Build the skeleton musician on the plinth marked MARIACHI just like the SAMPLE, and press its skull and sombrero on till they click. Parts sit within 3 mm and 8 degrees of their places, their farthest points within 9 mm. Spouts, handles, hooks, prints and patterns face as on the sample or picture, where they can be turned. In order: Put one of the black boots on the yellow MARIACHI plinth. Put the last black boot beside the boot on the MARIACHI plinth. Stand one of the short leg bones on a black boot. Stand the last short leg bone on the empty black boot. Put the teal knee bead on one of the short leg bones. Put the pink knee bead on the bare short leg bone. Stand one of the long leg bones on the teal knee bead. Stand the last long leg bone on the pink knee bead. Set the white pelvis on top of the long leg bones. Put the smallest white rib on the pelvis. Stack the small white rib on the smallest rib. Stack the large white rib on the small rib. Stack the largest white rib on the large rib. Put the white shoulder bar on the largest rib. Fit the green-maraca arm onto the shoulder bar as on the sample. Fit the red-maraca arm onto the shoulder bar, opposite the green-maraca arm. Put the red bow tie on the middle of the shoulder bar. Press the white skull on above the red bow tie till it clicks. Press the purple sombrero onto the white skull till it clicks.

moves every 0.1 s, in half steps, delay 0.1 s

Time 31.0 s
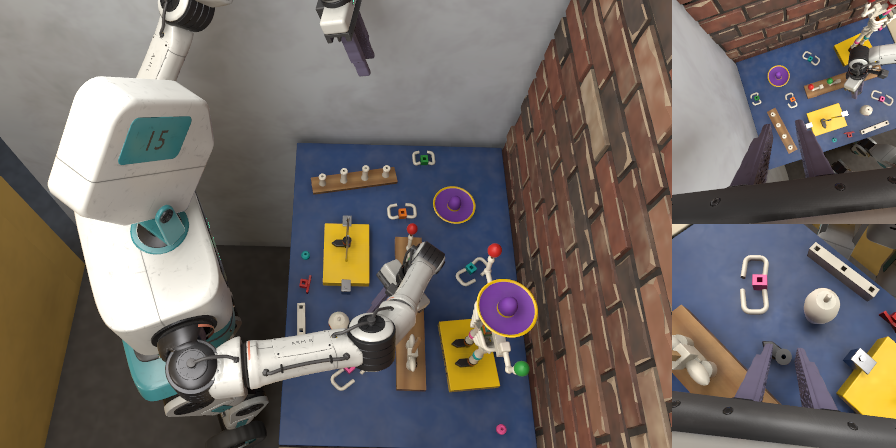C564 R530863362462589474444500583034e520767324 L520736456534594493480500402034e433711471

R500500500500500498466
hold
hold
hold
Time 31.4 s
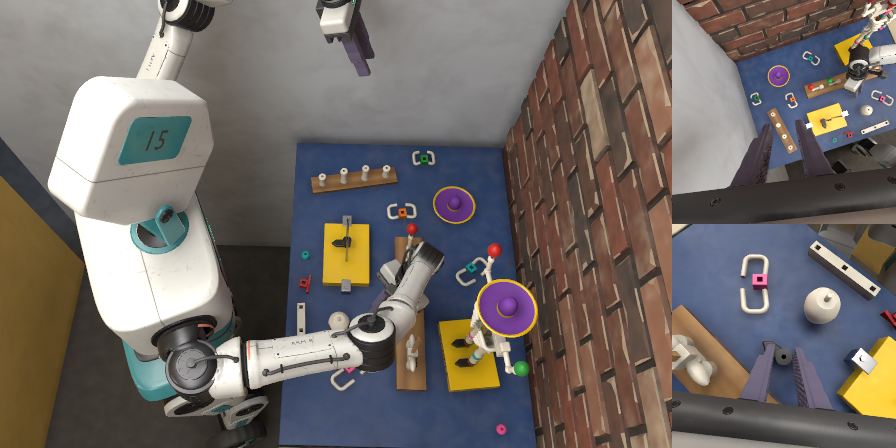C564 R529863362463589474444501583020e521767323 L520736456534594493480500402034e433711471

hold
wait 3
R500486500500502500500
R500470502500506500500
R498454504500516502500
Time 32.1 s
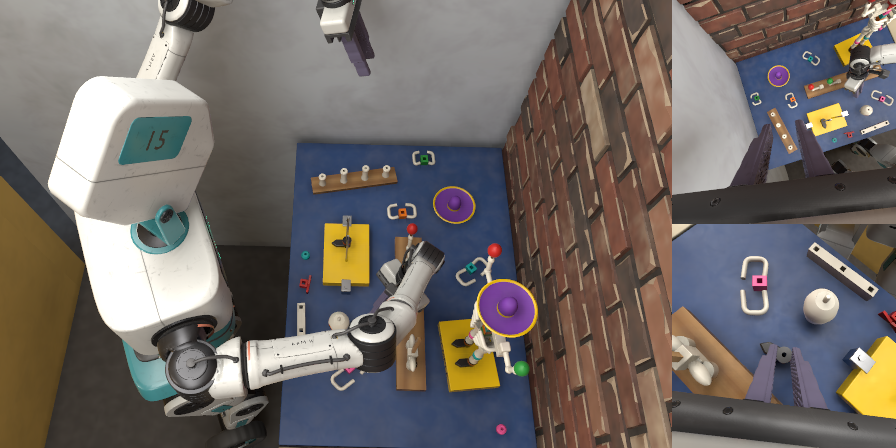C564 R530861363463589475445501583020e521766323 L520736456534594493480500402034e433711471

R496444506500528502500
R495438512500534500500
R493440516500536500500
R493442518500536502500
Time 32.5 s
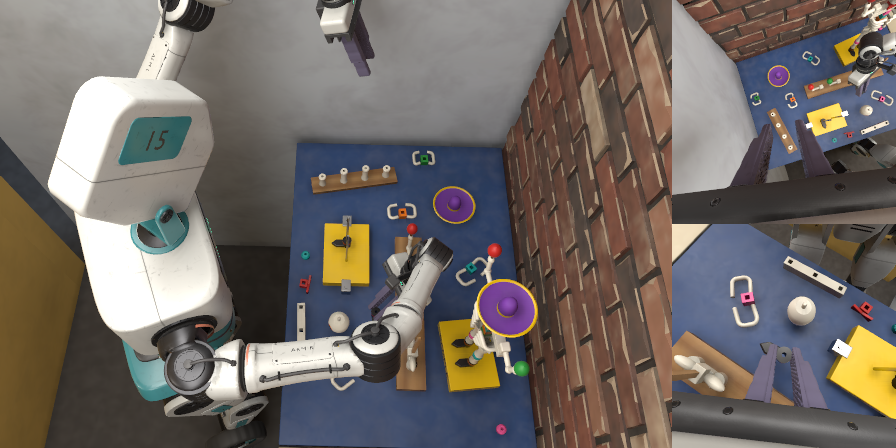C564 R529848365458589485467500594020e522758316 L520736456534594493480500402034e433711471

R493444520500538502500e501466478
R491446523500538500500
R491450525500536500500
R491452525500536502500
